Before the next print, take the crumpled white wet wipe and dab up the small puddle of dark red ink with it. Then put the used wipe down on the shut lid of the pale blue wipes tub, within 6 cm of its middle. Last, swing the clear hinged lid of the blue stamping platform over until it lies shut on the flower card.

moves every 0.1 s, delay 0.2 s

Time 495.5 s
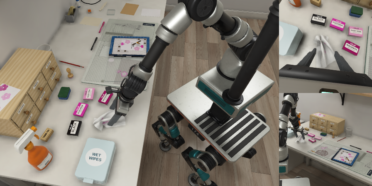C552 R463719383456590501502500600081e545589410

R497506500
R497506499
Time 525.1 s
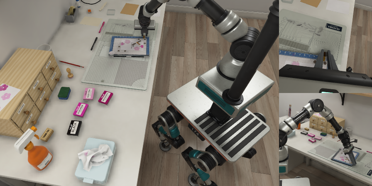C552 R507723549502587550600500497015e545599465

hold
R500500500500500500520
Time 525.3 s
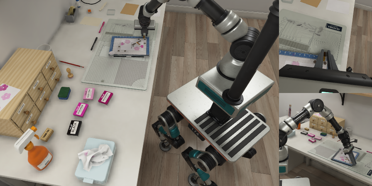C552 R507723549502587550600500497015e545599465

hold
hold
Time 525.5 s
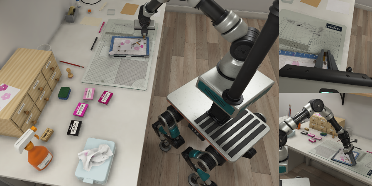C552 R507723549502587550600500497015e545599465

hold
R500500500500500500509
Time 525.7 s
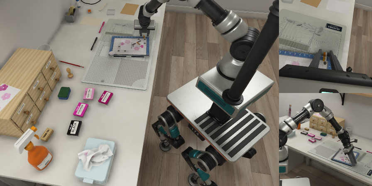C552 R507723549502587550600500497035e545599465

R500494498
R500485494500500500520
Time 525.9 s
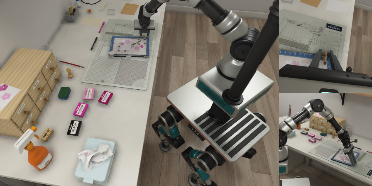C552 R507723549502587550600500497035e545599465

R499471490
R499459487500500500524
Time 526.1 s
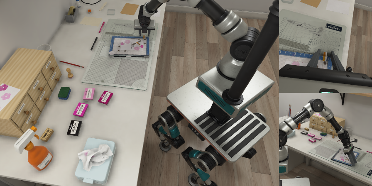C552 R507722549502587550600500497054e545598464

R499451487
R500447487500500500517
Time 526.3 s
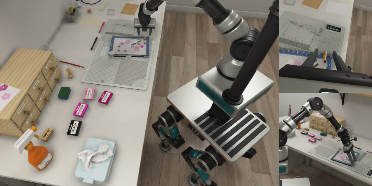C552 R507717547501587550600500497074e546596463

R500449489
R500455490
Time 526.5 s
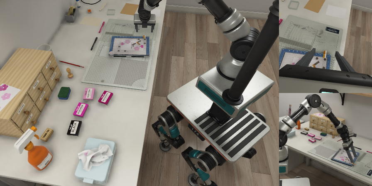C552 R507709545501587550600500497098e549590461

R500468494
R500482497
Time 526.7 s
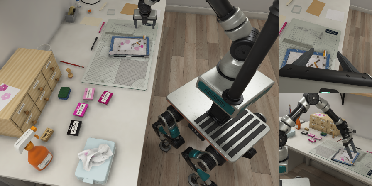C552 R507700543501587550600500497102e553585458

hold
hold
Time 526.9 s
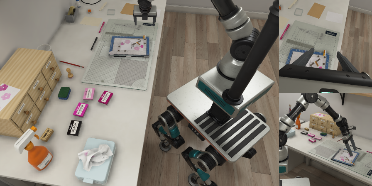C552 R507695542501587550600500497102e556581457

R500500500
hold
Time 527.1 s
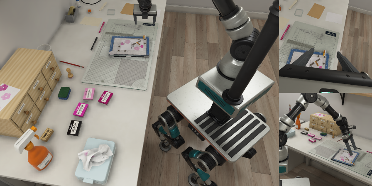C552 R507694542501587550600500497102e557580457

hold
hold
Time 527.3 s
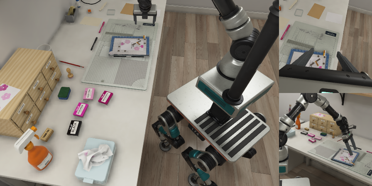C552 R507694542501587550600500497102e557580457

hold
hold
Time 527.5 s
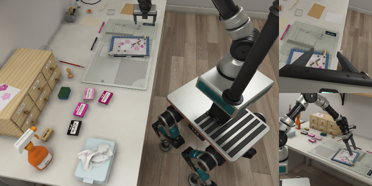C552 R507694542501587550600500497102e557580457

hold
hold
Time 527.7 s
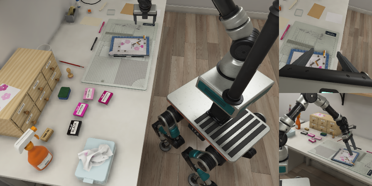C552 R507694542501587550600500497102e557580457

hold
hold
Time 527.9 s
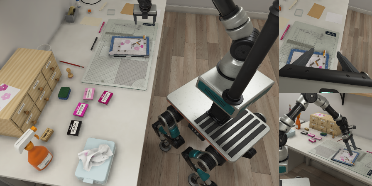C552 R507694542501587550600500497102e557580457

hold
hold
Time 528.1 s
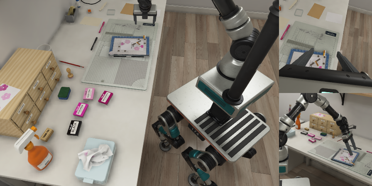C552 R507694542501587550600500497102e557580457

hold
hold
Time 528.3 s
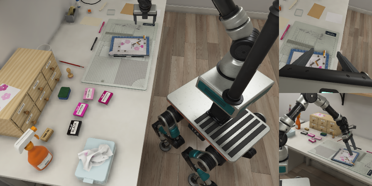C552 R507694542501587550600500497102e557580457

hold
hold
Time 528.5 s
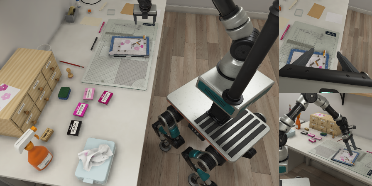C552 R507694542501587550600500497102e557580457

done
